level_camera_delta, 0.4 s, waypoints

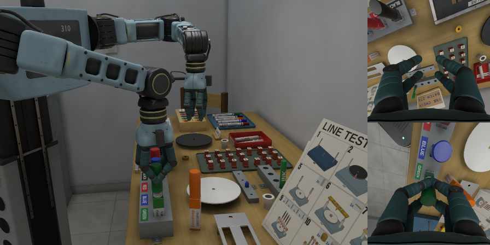R -72 339 702, 0 100 0, 93 0 36, 0, tips 19 0 127, 19 6 132, -19 0 127, -19 -6 133. L 33 272 989, 0 100 0, 23 0 97, 25, tips 19 21 131, 19 -20 131, -19 -20 131, -19 21 131. Base. Camera 487, -1 29 96, 100 2 0

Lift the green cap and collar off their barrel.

R500483500500498500500t499531473i500451440m500459449r500549437 L500500500500500500501i500500500m500501500r500500500 B500500500
